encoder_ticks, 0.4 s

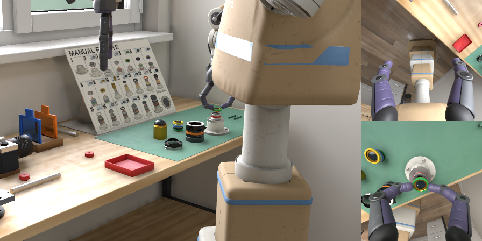R joints 96 118 -130 82 -55 2 -143, 24 -673 77, 0 0 -100, -95 -32 0, 27, tips 0 -25 130, 0 19 130. L joints 124 -13 -105 78 -74 36 -87, 347 -13 351, 0 0 -100, 0 -100 0, 126, tips 0 75 146, 0 -74 147. Torso joints 575. Base. Camera 260 1179 546, -6 -96 -26, -100 5 3
3141,3390,574,2980,1422,2069,418,27,0,-25,130,0,19,130,3454,1895,857,2939,1206,2457,1054,126,0,75,146,0,-74,147,575,0,0,2048

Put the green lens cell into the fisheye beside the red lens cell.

3147,3387,562,2975,1429,2070,418,13,0,-21,128,0,14,128,3454,1895,856,2938,1206,2458,1054,126,0,75,146,0,-74,147,575,0,0,2048
